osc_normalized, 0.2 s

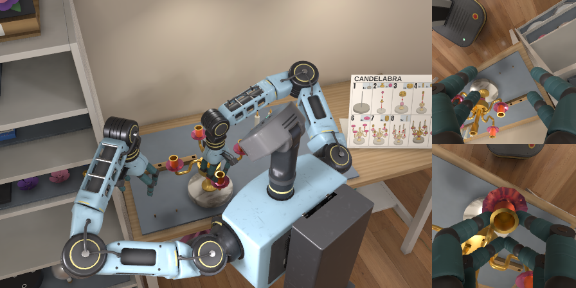R 376 -57 216, 2 0 -100, -7 100 0, 22, tips 18 -19 130, 19 20 130, -19 5 126, -19 -5 126. L 383 221 359, 6 -9 -99, 81 58 0, 65, tips 18 40 131, 19 -41 131, -19 -40 131, -19 40 131. Base. Camera -411 583 1285, 57 -46 -68, -65 -76 -3

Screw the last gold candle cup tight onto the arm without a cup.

[-0.003, -0.023, 0.001, 0.008, -0.008, -0.253, 0.87, 0.000, 0.000, 0.000, 0.000, 0.000, 0.000, 0.000, 0.000, 0.000, 0.000, 0.000, 0.000, 0.000, 0.000, 0.000, 0.000, 0.000, 0.000, -0.17, 0.000, 0.000, 0.000, 0.000, 0.000, 0.000, 0.000, 0.000, 0.000, 0.000, 0.000, 0.000, 0.000, 0.000, 0.000]
